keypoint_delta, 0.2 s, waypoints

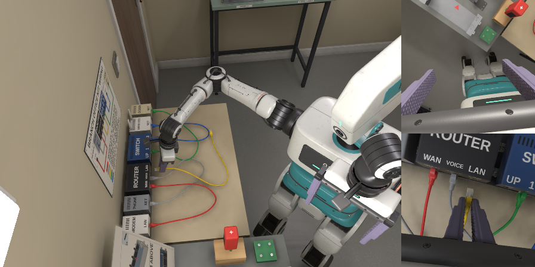R -207 1120 684, -25 97 -5, -19 0 98, 12. L 286 698 283, 0 100 0, -73 0 69, 128. Base. Camera 2075, -3 79 61, 100 4 0

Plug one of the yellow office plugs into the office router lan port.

R490507500494498511498498487 L500500500
